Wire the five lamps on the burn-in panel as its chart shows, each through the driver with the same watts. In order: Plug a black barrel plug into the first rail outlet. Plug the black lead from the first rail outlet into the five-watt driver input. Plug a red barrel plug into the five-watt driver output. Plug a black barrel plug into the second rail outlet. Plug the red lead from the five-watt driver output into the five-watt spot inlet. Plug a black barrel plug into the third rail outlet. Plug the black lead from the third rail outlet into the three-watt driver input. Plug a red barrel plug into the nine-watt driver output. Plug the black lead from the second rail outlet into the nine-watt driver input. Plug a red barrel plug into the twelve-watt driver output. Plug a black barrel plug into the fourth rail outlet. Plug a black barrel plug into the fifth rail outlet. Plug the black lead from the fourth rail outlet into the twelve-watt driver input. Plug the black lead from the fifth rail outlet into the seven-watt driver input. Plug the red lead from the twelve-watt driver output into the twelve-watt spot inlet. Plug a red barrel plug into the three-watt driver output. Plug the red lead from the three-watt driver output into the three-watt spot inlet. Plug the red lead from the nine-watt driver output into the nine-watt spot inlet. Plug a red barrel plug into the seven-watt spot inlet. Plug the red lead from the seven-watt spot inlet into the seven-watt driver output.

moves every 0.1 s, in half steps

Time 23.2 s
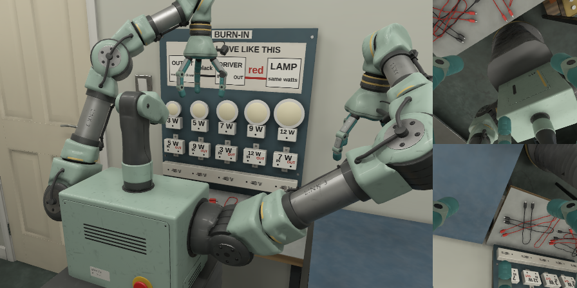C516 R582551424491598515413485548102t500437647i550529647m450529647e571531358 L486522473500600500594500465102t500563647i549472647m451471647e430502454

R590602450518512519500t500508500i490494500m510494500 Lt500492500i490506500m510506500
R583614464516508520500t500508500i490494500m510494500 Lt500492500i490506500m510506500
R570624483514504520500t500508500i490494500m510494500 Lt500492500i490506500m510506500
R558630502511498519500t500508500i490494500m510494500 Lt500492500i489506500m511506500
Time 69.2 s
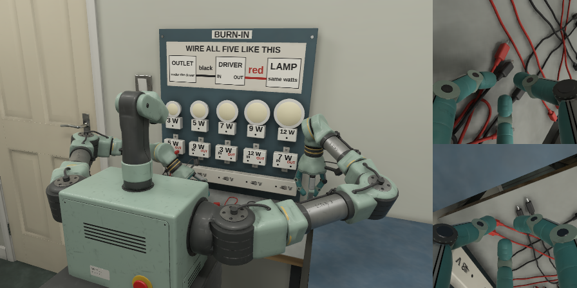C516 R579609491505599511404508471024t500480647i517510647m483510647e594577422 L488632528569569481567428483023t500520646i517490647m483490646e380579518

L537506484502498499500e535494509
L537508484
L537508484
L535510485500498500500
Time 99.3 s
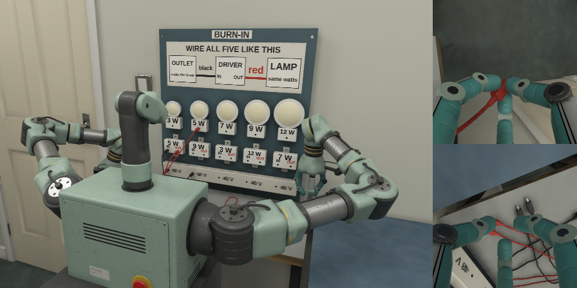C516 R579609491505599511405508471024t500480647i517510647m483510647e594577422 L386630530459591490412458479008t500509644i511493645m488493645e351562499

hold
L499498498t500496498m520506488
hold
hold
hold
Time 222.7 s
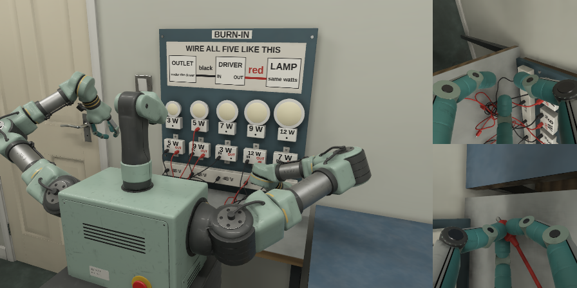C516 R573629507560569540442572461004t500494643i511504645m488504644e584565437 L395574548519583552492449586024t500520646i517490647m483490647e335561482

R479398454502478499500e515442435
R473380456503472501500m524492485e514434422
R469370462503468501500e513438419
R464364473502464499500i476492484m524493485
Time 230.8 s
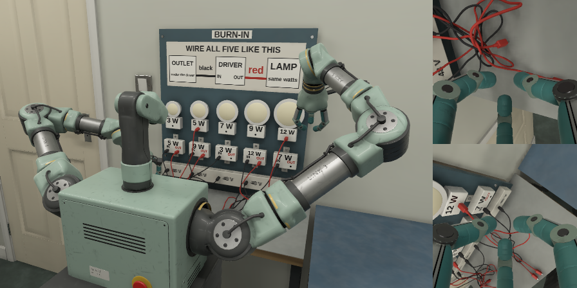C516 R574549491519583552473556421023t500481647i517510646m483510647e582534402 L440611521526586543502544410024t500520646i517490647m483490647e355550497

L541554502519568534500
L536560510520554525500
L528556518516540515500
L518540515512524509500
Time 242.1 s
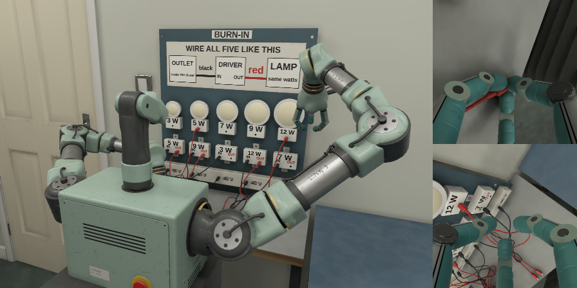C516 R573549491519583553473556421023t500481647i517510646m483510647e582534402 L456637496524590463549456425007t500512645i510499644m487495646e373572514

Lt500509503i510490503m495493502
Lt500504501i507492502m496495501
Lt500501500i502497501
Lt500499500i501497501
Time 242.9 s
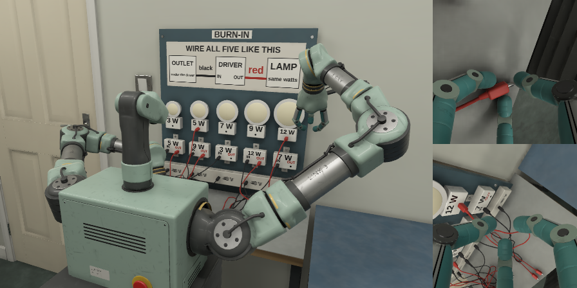C516 R573549491519583552473556421023t500481647i517510646m483510647e582534402 L457638496524590463549456425024t500520647i518490646m482490646e373572514

L496492501
L494488506
L488480515m500501500
L482472526i499501500m501501500
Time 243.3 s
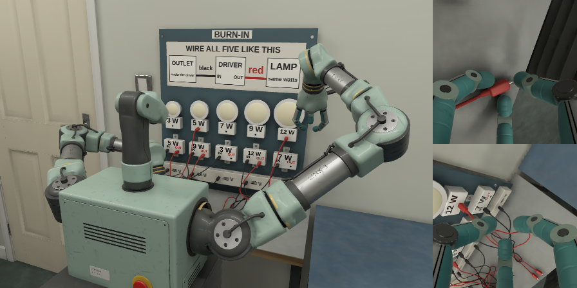C516 R573549492519583552473556421023t500481647i517510646m483510647e582534402 L456637498524590463549456425026t500520647i518488647m482489647e373571514

L473464537
L467462544i499502500
L474470535
L484482521
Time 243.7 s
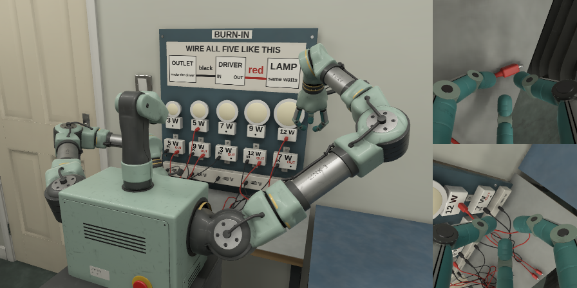C516 R573549491519583552473556421023t500481647i517510646m483510647e582534402 L452632503524590463549456425024t500520647i517490647m483490647e369569512

hold
hold
hold
hold
L505506492489502493500
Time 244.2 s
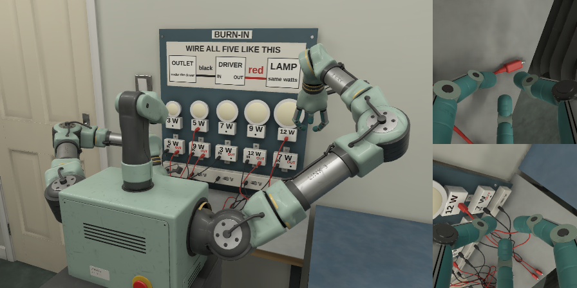C516 R573549491519583552473556421023t500481647i517510646m483510647e582534402 L451631505524590463549456425024t500520647i517490647m483490647e369569512

L510512486478504487500
L515520482470506481500
L513522483467508478500
L513522483466508478500
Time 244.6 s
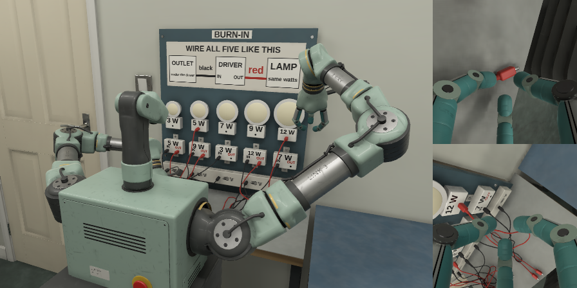C516 R573549491519583552473556421023t500481647i517510646m483510647e582534402 L453633503529582451543443430024t500520647i517490647m483490647e369575513

L513522483469506479500
L510522481477504485500
L508520482
L503514486
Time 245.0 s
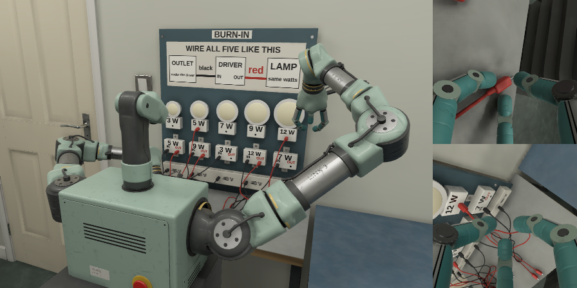C516 R573549492519583552473556421023t500481647i517510646m483510647e582534402 L455636500534572440536430438024t500520647i517490647m483490647e369582514

Lt500495500i495503500m504503500
L501502496t500494500m505503500e503498501
L499502498t500494500i494503500m505503500e503496501
L499502498t500497499i495503498m505502498
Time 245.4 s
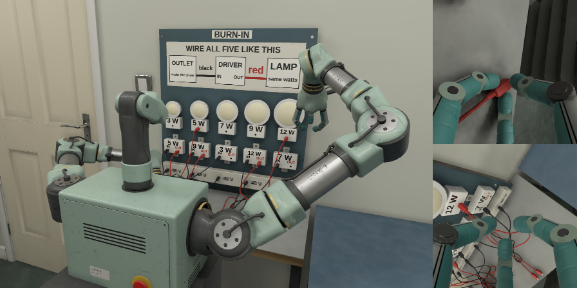C516 R573549491519583552473556421023t500481647i517510646m483510647e582534402 L455638499535571439535429439014t500514647i513493647m486493647e369583514

L499502498t500491495i487507493m513507493
L499502498t500499500i498501499m503501499
Li498499500m503500500
Lt500501501i494501498m506501498
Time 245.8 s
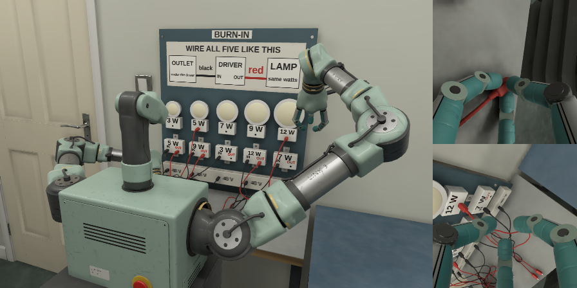C516 R573549491519583552473556421023t500481647i517510646m483510647e582534402 L456638499535571439535429439009t500510645i513495647m487495647e369583514

Lt500501501i498499500m503499500
Li497499499m503499499
Li497498499m504498499
Li496498499
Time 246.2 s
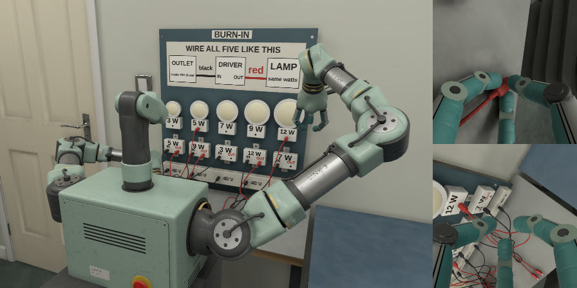C516 R573549491519583552473556421023t500481647i517510646m483510647e582534402 L455638499535571439535429439011t500512647i513495647m487495647e369583514

Lm505498499
Li495498499
Lt500497499i494501498m506501498
Lt500492496i489504494m511504494
Lt500488493i483508490m517508490
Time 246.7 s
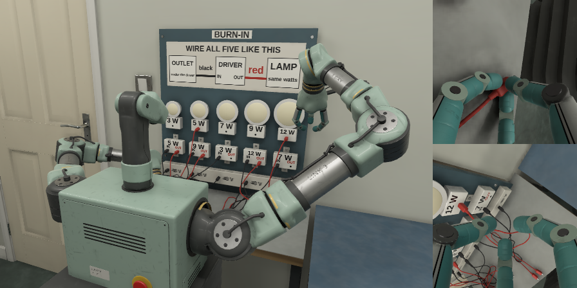C516 R573549491519583552473556421023t500481647i517510646m483510647e582534402 L455638499535571439535429439007t500508645i512495646m487495647e369583514

Lt500490495
Lt500490495i481508489m519508489
Lt500488494i479509487m522509487
hold
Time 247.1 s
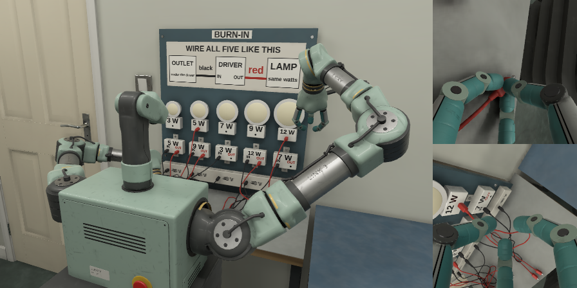C516 R573549491519583552473556421023t500481647i517510646m483510647e582534402 L456638499535571439535429439004t500506644i511496646m488496646e369583514

Lt500490494i480509488m521509488
L499498498t500491495i482508489m519508489
L504486494t500492495i483507490m518507489
L509472490501498502500t500493496i484507491m517507490
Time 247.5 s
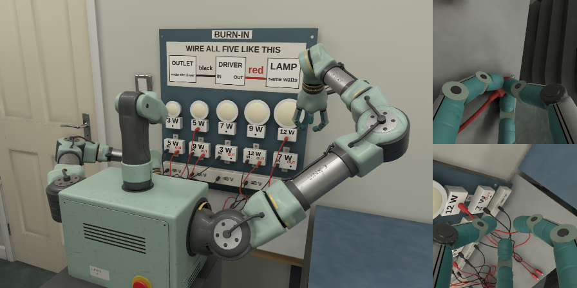C516 R573549491519583552473556421023t500481647i517510646m483510647e582534402 L456638499535571439535429439004t500506644i511496646m488496646e369583514

L514460486501496502500i484506491m517506491
L517454483503492503500m516506491
L528446483505484509500t500494497i485506492
L541438485509472514500
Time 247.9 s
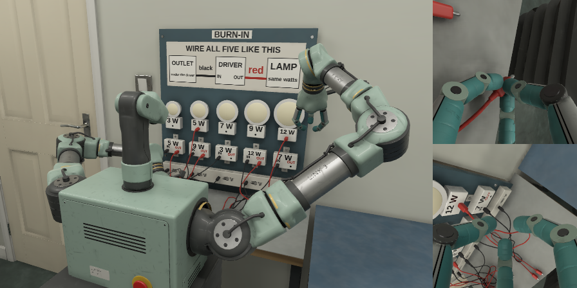C516 R573549491519583552473556421023t500481647i517510646m483510647e582534402 L459631496536573442540431439005t500506644i512496646m488496647e370579514

L553434487511462519500
L560434491514454520500m515506492
L564438494515450522500t500495497i486506492m515505492e546424503
L563444498514446520500e551420499
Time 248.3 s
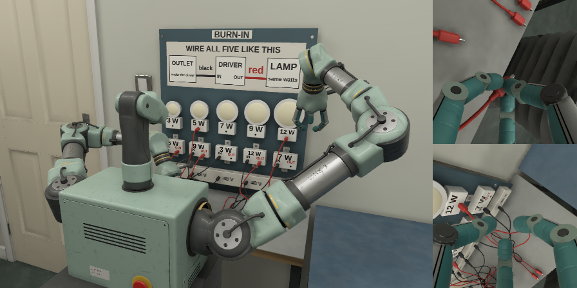C516 R573549491519583552473556421023t500481647i517510646m483510647e582534402 L469621496539581457562442447005t500506644i512496646m488496647e375570514

L561450499513444519500i486505493
L560454502512444517500
L560458502514442514500i486506492
L559460504513442512500
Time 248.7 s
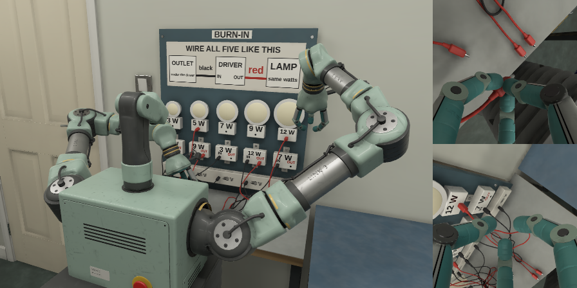C516 R573549491519583552473556421023t500481647i517510646m483510647e581534402 L479615497542587475580452465005t500506644i512496646m488496647e383557513

L557462505514440510500
L556462507513440506500
L555462510514438503500
L556462514513436502500
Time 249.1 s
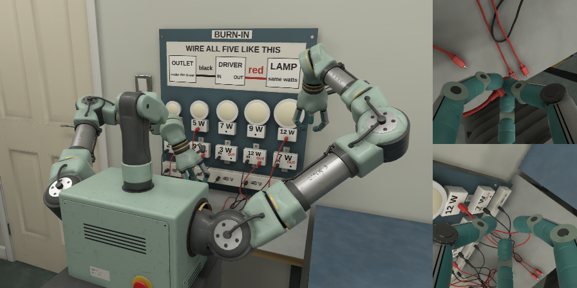C516 R574549491519583552473556421023t500481647i517510646m483510647e581534402 L488609499543590496590457490005t500506644i512496646m488496647e392545510

L556464518515434499500
L556464524516430496500e577428461
L553466536516428492500e579434459
L551466545519424487500
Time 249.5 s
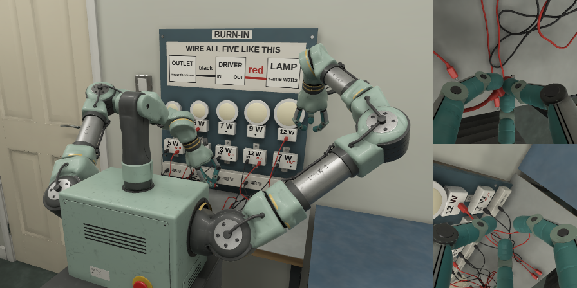C516 R574549491519583552473556421023t500481647i517510646m483510647e581534402 L497604504541589519587455520005t500506644i512496646m488496647e404534505

L543470561519422482500
L536474574520420478500
L531478585522420473500
L528484594523422468500
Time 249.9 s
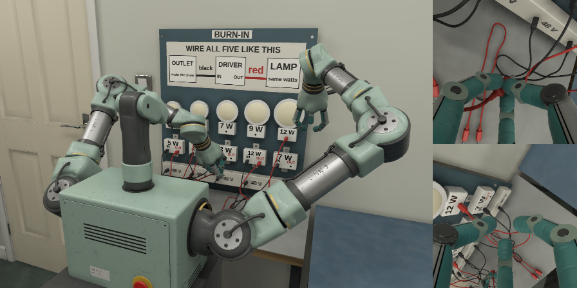C516 R574549491519583552473556421023t500481647i517510646m483510647e581534402 L503601515538582542570445545005t500506644i512496646m488496647e415528499

L529486602526424465500
L530490606525430463500
L531492602522442467500
L530494593518456472500
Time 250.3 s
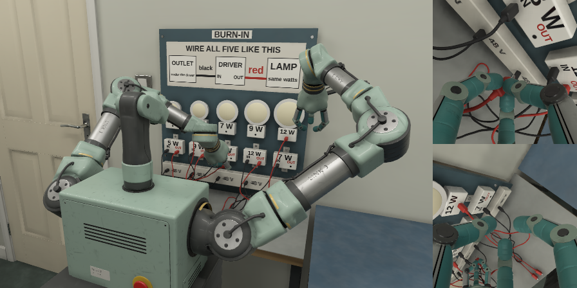C516 R574549491519583552473556421023t500481647i517510646m483510647e581534402 L508599532531569566537428558005t500506644i512496646m488496647e425529498

L525496580514470480500e546528509
L520498565510480486500e535526509
L513498542
L506498521
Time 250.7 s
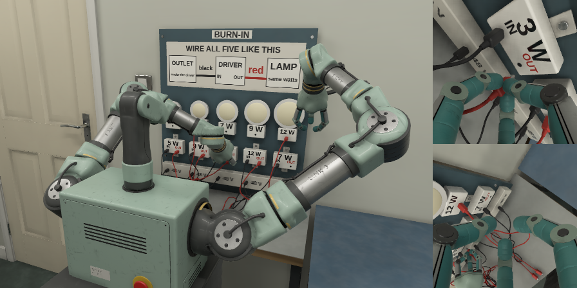C516 R574549491519583552473556421023t500481647i517510646m483510647e581534402 L512599544527562574522422558005t500506644i512496646m488496647e431533499

hold
hold
hold
L502496510491490503500
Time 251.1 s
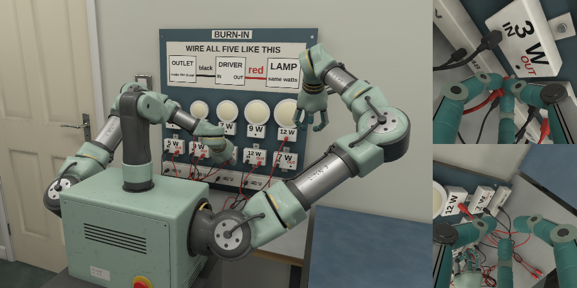C516 R574549491519583553473556421023t500481647i517510646m483510647e581534402 L512598545527562574521421558005t500506644i512496646m488496647e431533500

L506494517481482507500
L508492523481482507500
L507494519
L504496518
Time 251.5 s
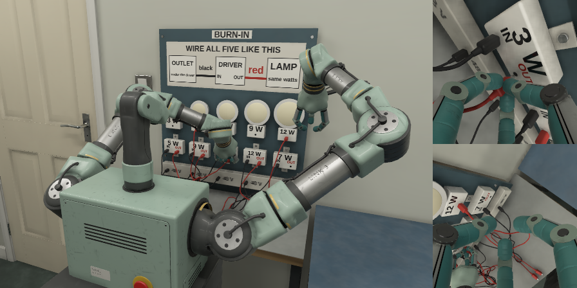C516 R574549491519583552473556421023t500481647i517510646m483510647e581534402 L513598548518569570519427566005t500506644i512496646m488496647e435535499

L503496514
L502496510
Lt500495497i484506491m515507491
Li483507490
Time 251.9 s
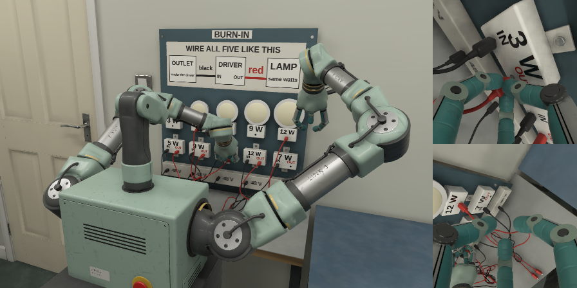C516 R573549491519583553473556421023t500481647i517510646m483510647e581534402 L513598549518569570519428567004t500505643i512496646m488495646e436535499

Lm516508491
Lt500494497i482507489m517508490
Li481508489m518508490
hold
L500500506m518509489
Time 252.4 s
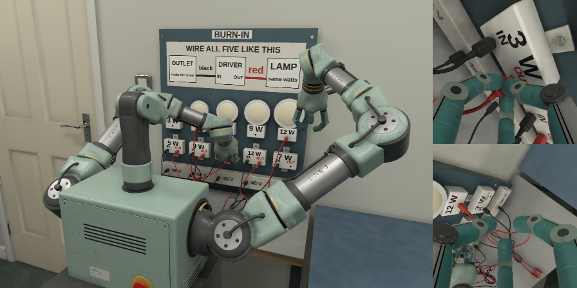C516 R573549491519583553473556421023t500481647i517510646m483510647e581534402 L514598549518569570519428567004t500505643i512496646m488496646e436535499

L502500510
L503500514i482507490m517508490
L502500518
L502500518
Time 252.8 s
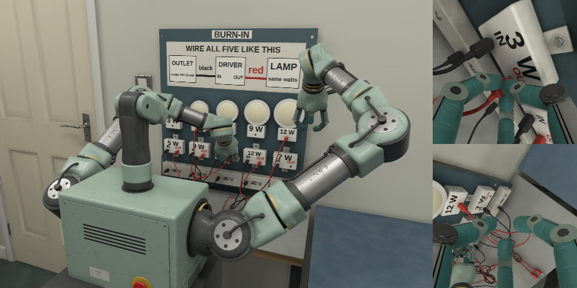C516 R573549491519583553473556421023t500481647i517510646m483510647e581534402 L514598550518569570519428567003t500504643i511495646m488495646e436536500

L503502520t500496498i483508490
L503502520
Lt500498499m516510490
hold
